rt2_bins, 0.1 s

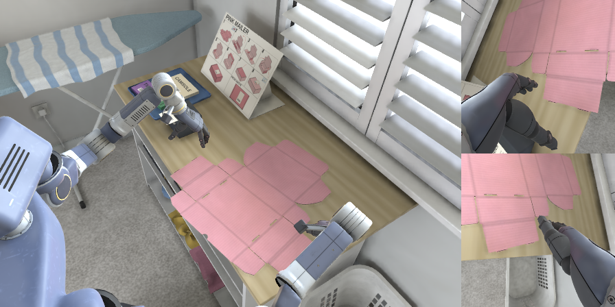R 647 -231 859, -16 -25 -96, 52 80 -29, 28, tips 55 104 74, 26 140 101, 5 153 102, -18 144 97, -40 123 85. L 535 354 866, -20 19 -96, -81 53 27, 96, tips 15 12 123, 21 -106 124, 4 -106 125, -13 -107 122, -28 -104 102. Base. Camera 181 -528 1773, 36 59 -72, 85 -52 -1

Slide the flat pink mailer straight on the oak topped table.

0 128 128 128 128 128 128 180 128 128 128 128 128 128 128 128 128 128 128 128 128 128 128 125 132 126 127 131 129 0 128 128 128 128 128 128 128 128 128 128 128 128 128 128 128 128 128 128
